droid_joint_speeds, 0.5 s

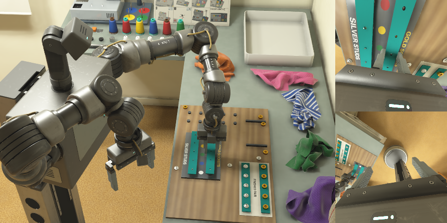R joints 153 31 -112 122 -72 52 -151, 372 -212 456, 0 0 -100, -50 -86 0, 110. L joints 91 48 -116 114 -64 -9 77, 445 327 44, 1 -4 -100, 97 24 0, 32. Torso joints 749. Base. Camera 790 -994 1452, -28 70 -66, 94 35 -3

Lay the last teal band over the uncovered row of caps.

[0.00, 0.00, 0.00, 0.00, 0.00, 0.00, 0.00, 0.00, -0.04, -0.01, 0.00, -0.02, 0.02, -0.03, -0.02, 0.75, 0.000, 0.000, 0.000, 0.000]
